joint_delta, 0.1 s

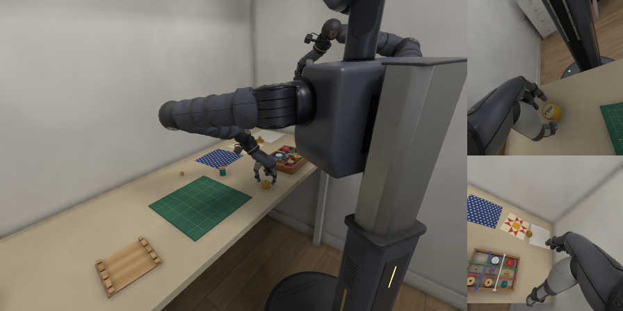R joints 112 50 -80 119 -96 88 -121, 478 -150 401, 0 0 -100, 98 19 0, 96, tips 15 -12 123, 21 106 124, 4 106 125, -13 107 122, -28 104 102. L joints 81 47 -115 115 110 -50 -80, 318 125 35, 0 0 -100, 66 75 0, 29, tips 15 -17 124, 15 -77 126, 6 -43 74, -10 -40 66, -22 -39 59. Torso joints 713. Base. Camera -426 489 542, 87 -27 -42, -32 -95 -6

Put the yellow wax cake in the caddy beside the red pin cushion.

Rt500500500 L491498499493496505496501t499500500i500500500m500500499r500500500l500500500 B500500500
